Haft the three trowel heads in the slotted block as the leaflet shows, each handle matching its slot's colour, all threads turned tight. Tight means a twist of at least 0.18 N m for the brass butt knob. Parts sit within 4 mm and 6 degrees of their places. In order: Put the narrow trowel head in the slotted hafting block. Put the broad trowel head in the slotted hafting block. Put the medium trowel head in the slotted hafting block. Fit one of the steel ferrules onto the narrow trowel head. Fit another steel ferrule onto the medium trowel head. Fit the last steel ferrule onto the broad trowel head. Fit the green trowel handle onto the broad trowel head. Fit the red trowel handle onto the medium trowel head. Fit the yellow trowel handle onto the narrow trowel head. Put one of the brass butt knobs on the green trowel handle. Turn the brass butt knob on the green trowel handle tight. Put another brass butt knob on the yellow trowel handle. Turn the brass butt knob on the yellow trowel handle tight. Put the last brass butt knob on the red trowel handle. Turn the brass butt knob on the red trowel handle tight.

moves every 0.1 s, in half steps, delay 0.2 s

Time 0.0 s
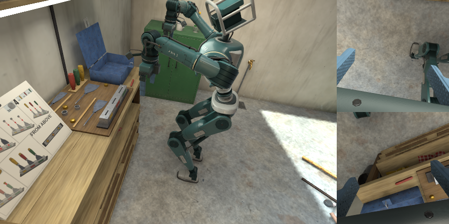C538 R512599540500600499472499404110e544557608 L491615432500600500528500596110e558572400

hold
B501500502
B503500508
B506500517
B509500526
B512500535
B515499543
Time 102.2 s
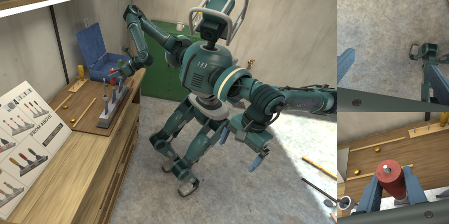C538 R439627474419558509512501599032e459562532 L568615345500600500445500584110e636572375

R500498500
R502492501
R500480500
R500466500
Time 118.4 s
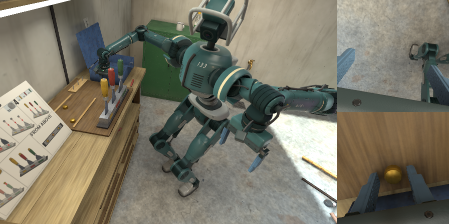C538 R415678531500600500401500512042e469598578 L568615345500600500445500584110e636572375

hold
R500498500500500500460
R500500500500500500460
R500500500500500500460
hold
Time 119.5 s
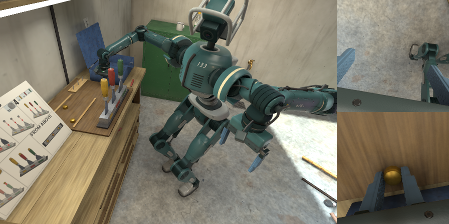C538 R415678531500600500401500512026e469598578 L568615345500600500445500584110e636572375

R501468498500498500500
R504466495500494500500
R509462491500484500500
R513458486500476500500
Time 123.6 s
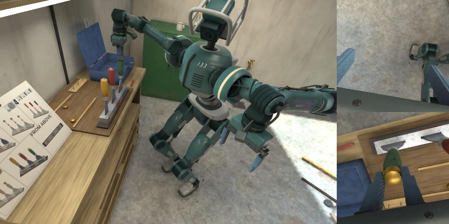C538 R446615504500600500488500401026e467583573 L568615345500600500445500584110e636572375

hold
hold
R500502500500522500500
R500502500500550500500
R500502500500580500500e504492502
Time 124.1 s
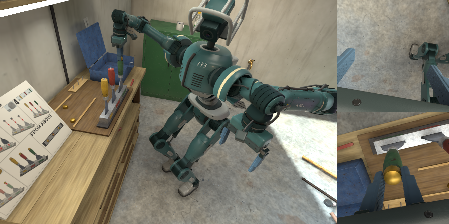C538 R446616504500600500487500401026e467584573 L568615345500600500445500584110e636572375

R501502498500602500500
R501502498500614500500
R500502500500616500500
R500502500499616502500
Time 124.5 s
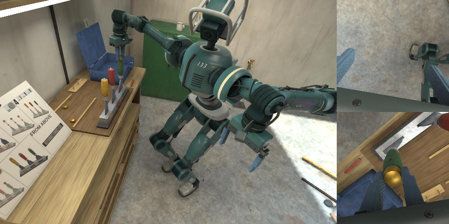C538 R447616504500600500432500426026e467582573 L568615345500600500445500584110e636572375

R500504500499616502500e505494504
R500504500500616500500
R500504500500616500500
R498504499500616500500
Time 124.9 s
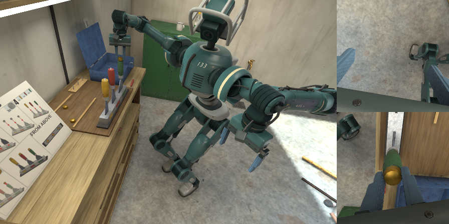C538 R447616504500600500400500500026e468581574 L568615345500600500445500584110e636572375

R498504499499614502500e505494504
R500504500499616502500
R500504500499616502500
R500504500498616499500
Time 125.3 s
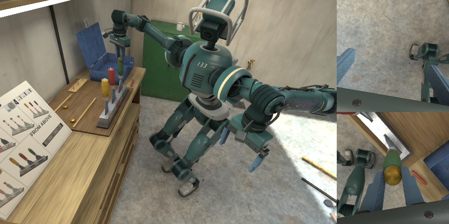C538 R446616504500600500426500567026e468581574 L568615345500600500445500584110e636572375

R498504499498616499500e504494502
R500504500500614500500
R500504500500616500500
R500504500500616500500e504492502
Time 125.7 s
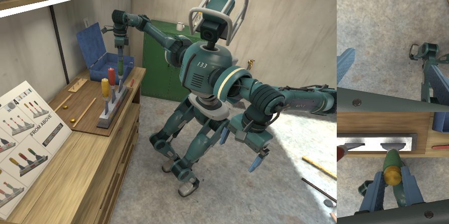C538 R446616504500600500510500600026e469580574 L568615345500600500445500584110e636572375

R498504499500614500500
R500504500500616500500
R500504500500612500500
R500504500500592500500e504490500
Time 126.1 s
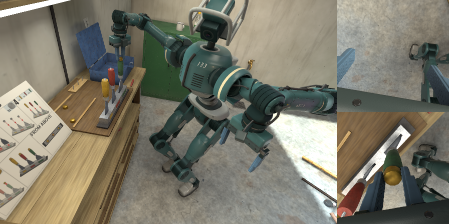C538 R446616504500600500573500568026e469578574 L568615345500600500445500584110e636572375

R500504500500568500500
R498502499500538500500
hold
hold
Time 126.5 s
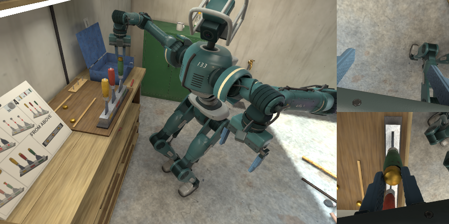C538 R447616504500600500600500508026e470577574 L568615345500600500445500584110e636572375

hold
R500504500500476500510
R500504500500450500500
R500502500500420500500
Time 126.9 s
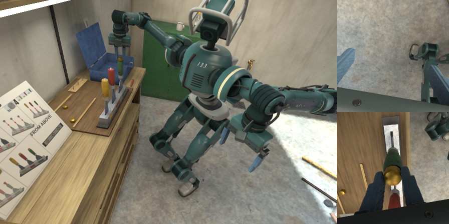C538 R446616504500600500600500503026e470577574 L568615345500600500445500584110e636572375

R500498500500398500500
R500500500500386500500
R500500500500384500500e498504499
R500500500501384498500
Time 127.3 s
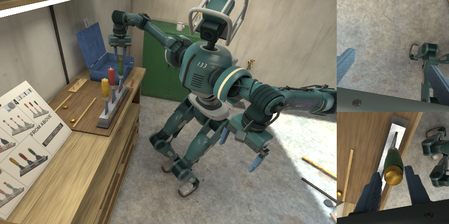C538 R446616504500600500580500560036e469579574 L568615345500600500445500584110e636572375

R500498500500384500500
R500500500500384500500
R500500500500386500500e500500500
R500500500502386501500
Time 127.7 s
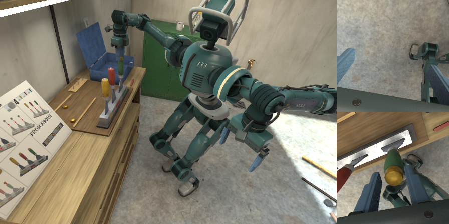C538 R446616504500600500519500598036e469580574 L568615345500600500445500583110e636572375

R500498500500386500500
R500502500501384498500
R499500502501384498500
R500500500500384500500e500500500
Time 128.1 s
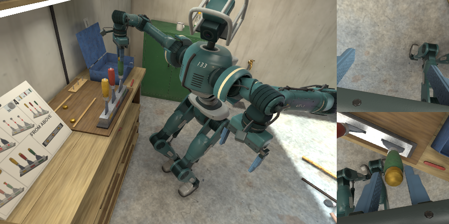C538 R447616504500600500433500575036e468581574 L568615345500600500445500584110e636572375

R500500500500386500500
R500500500500386500500
R500500500501386498500
R500500500500384500500
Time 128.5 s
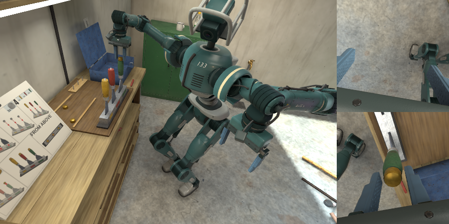C538 R447616504500600500401500511036e468582574 L568615345500600500445500584110e636572375

R500500500500384500500e500502500
R500500500500384500500
R500498500503386499500
R500500500503386499500
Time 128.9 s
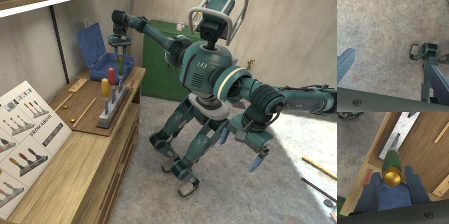C538 R447616504500600500425500434036e467583574 L568615345500600500445500584110e636572375

R500500500501384498500e500500500
R500500500500384500500
R500498500500384500500
R500500500501384498500
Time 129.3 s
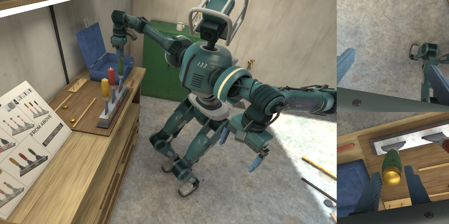C538 R447616504500600501497501400036e467584573 L568615345500600500445500584110e636572375

R500500500501390498500e499504502
R500500500500408500500
R500500500500432500500
R500500500502462501500
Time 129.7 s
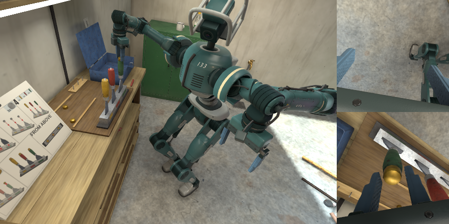C538 R447616504500600500577500436036e466585573 L568615345500600500445500583110e636572375

hold
R500500500
hold
hold
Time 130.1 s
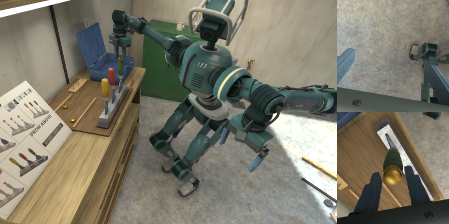C538 R447616504499600500590501456036e466585573 L568615345500600500445500584110e636572375

hold
R500500500498524499464
R500500500498550499500
R500500500500580500500e504490502
R500500500500602500500
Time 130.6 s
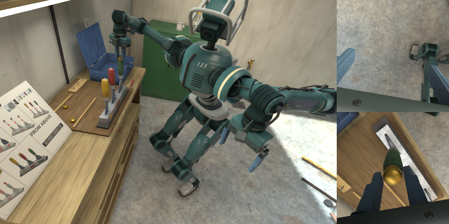C538 R446616504500600500581500442027e466585573 L568615345500600500445500584110e636572375

R500500500500612500500
R500500500499614502500
R500500500499614502500
R500502500499616502500e504492502
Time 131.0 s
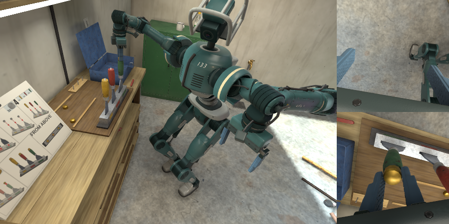C538 R446616504500600500528500404026e467584573 L568615345500600500445500584110e636572375

R500502500500616500500
R501502498500616500500
R500502500500616500500
R500502500499614502500e504494502
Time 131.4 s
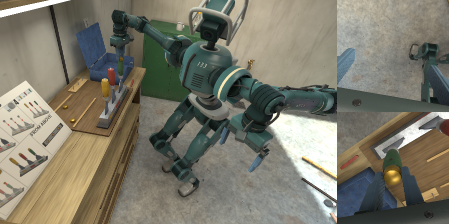C538 R447616504500600500448500415026e467583573 L568615345500600500445500584110e636572375

R500502500499616502500
R500502500499616502500
R498502499498616499500
R498502499498614499500e504494502
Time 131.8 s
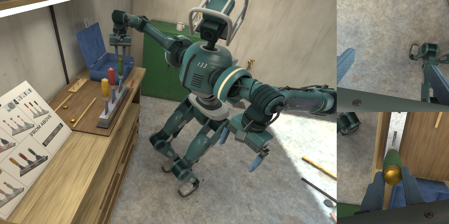C538 R447616504500600500400500491026e467582574 L568615345500600500445500584110e636573375

R500502500499614502500
R501502498499616502500
R500502500500616500500
R500502500500616500500e504492502
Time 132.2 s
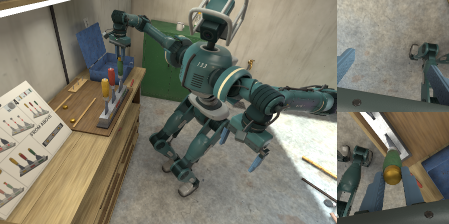C538 R447616504500600500426500567026e468581574 L568615345500600500445500584110e636573375

R500502500500616500500
R500502500500616500500
R500502500500616500500e504492502
R500502500500614500500
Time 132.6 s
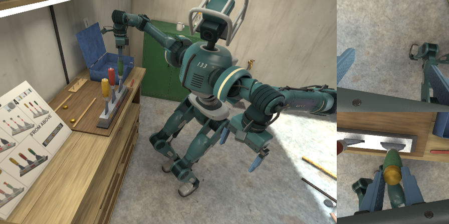C538 R446616504500600500500500600026e469580574 L568615345500600500445500584110e636573375

R501502498499614502500
R500502500500616500500
R498502499500616500500e503490499
R498502499500612500500
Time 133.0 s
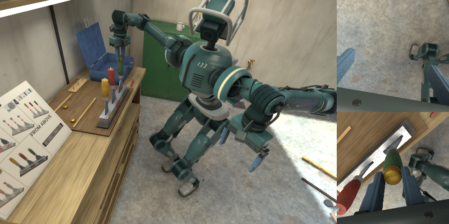C538 R447616504500600500566501575026e469579574 L568615345500600500445500584110e636572375

R500502500500592500500
R500502500500568500500
R500502500500536500500
hold
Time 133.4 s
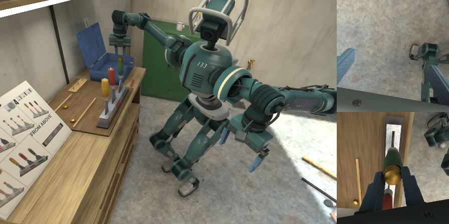C538 R446616504500600500600500507026e469578574 L568615345500600500445500584110e636572375

R500502500500502500500
hold
hold
R500502500500476500510
